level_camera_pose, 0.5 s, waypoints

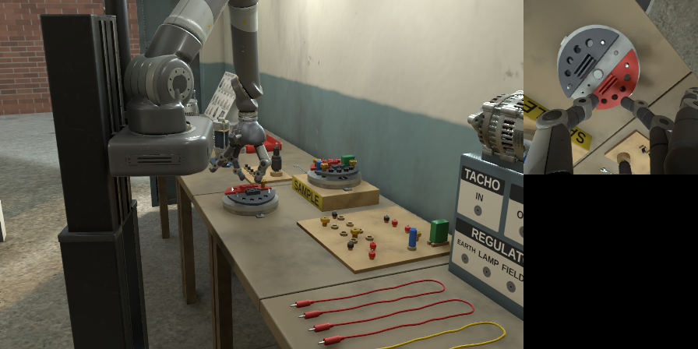R -44 462 1520, 1 100 -1, -84 1 54, 37, tips 0 -33 176, 30 123 159, 0 28 178, -30 125 157. Base. Camera 1353, 0 29 96, 100 1 0
R489615630501600499416501554037t500500500i500500500m500500500r500500500 B500500500

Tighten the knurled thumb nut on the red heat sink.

R496616634500600500409501542035t500502500i500503497r500501500
